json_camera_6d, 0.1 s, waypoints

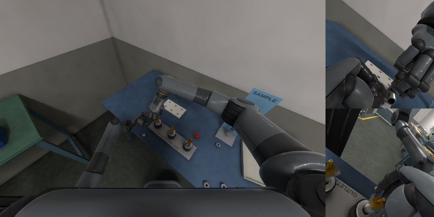R -32 50 686, 0 61 79, -66 59 -46, 39, tips 17 19 123, 26 74 125, 6 74 125, -13 40 67. L -68 80 713, 96 26 12, -13 78 -61, 0, tips 23 -44 81, 24 -48 124, 6 -44 75, -13 -40 67. Base. Head 0 52. Camera 696, 0 -62 -79
{"right": {"position": [-0.032, 0.050, 0.686], "rotation": [0.751, 0.523, -0.404, -0.660, 0.594, -0.460], "gripper": 0.039, "thumb": [0.017, 0.019, 0.123], "index": [0.026, 0.074, 0.125], "middle": [0.006, 0.074, 0.125], "ring": [-0.013, 0.040, 0.067]}, "left": {"position": [-0.068, 0.080, 0.713], "rotation": [0.253, -0.568, -0.783, -0.132, 0.781, -0.610], "gripper": 0.000, "thumb": [0.023, -0.044, 0.081], "index": [0.024, -0.048, 0.124], "middle": [0.006, -0.044, 0.075], "ring": [-0.013, -0.040, 0.067]}, "base": [0.000, 0.000, 0.000], "head": [0.000, 0.907]}

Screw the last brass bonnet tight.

{"right": {"position": [-0.033, 0.051, 0.687], "rotation": [0.982, 0.146, -0.121, -0.190, 0.774, -0.604], "gripper": 0.038, "thumb": [0.016, 0.018, 0.123], "index": [0.026, 0.074, 0.124], "middle": [0.006, 0.075, 0.124], "ring": [-0.013, 0.040, 0.066]}, "left": {"position": [-0.069, 0.080, 0.713], "rotation": [0.252, -0.575, -0.778, -0.133, 0.776, -0.616], "gripper": 0.000, "thumb": [0.023, -0.044, 0.080], "index": [0.024, -0.047, 0.124], "middle": [0.006, -0.044, 0.075], "ring": [-0.013, -0.040, 0.067]}, "base": [0.000, 0.000, 0.001], "head": [-0.007, 0.907]}
